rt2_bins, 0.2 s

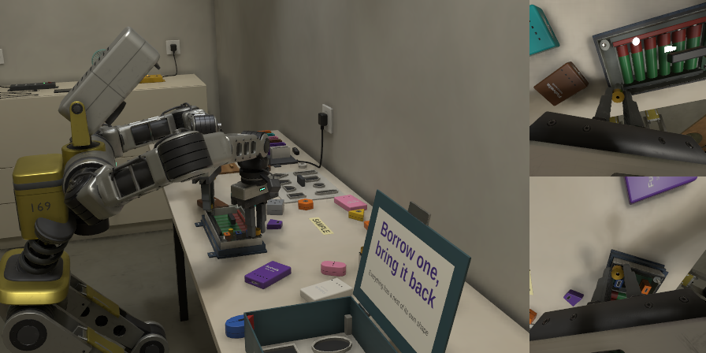R 415 -206 854, 0 0 -100, -87 -49 0, 21. L 340 3 855, 0 0 -100, -47 -88 0, 19. Base. Camera 75 -1560 1430, 25 92 -30, 96 -27 -3

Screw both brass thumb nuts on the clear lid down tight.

0 128 128 128 128 128 45 255 128 128 128 128 127 47 255 128 128 128
